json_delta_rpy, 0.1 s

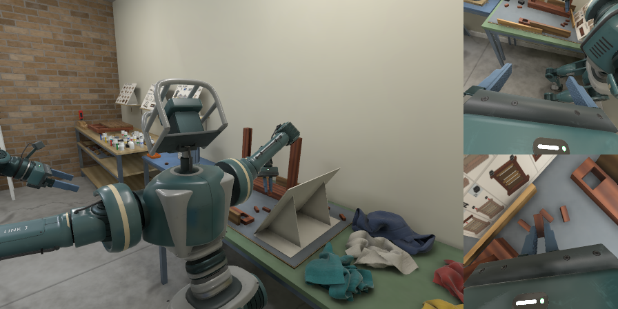R 143 -566 107, -41 28 -87, 55 84 0, 15. L 362 258 281, -3 -86 -51, -100 4 -1, 110. Base. Camera -595 389 620, 71 -65 -26, -67 -74 3

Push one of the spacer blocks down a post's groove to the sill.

{"right": {"position": {"x": 9.7, "y": -19.5, "z": 10.1}, "rotation": {"roll": 0.1, "pitch": 0.0, "yaw": 5.5}, "grip": 0.00}}
